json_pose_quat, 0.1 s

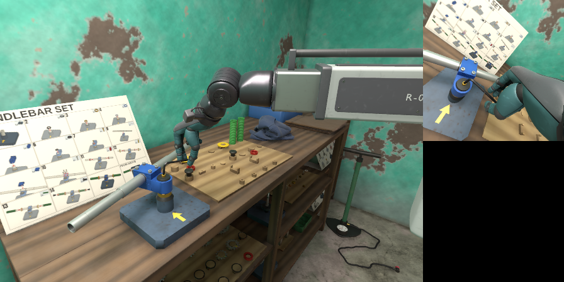R 554 407 152, 0 3 -100, 98 18 1, 18, tips 15 30 122, 23 64 123, 7 64 123, -8 31 78, -18 32 70. Base. Camera 16 683 433, 78 -52 -36, -55 -84 2
{"arm": {"position": [0.554, 0.407, 0.152], "rotation": [0.009, -0.642, -0.767, -0.014], "gripper": 0.018, "thumb": [0.015, 0.030, 0.122], "index": [0.023, 0.064, 0.123], "middle": [0.007, 0.064, 0.123], "ring": [-0.008, 0.031, 0.078], "little": [-0.018, 0.032, 0.070]}, "base": [0.000, 0.000, 0.000]}

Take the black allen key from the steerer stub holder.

{"arm": {"position": [0.553, 0.407, 0.151], "rotation": [0.005, -0.642, -0.767, -0.017], "gripper": 0.012, "thumb": [0.015, 0.035, 0.122], "index": [0.023, 0.059, 0.123], "middle": [0.007, 0.060, 0.123], "ring": [-0.008, 0.031, 0.077], "little": [-0.018, 0.032, 0.071]}}
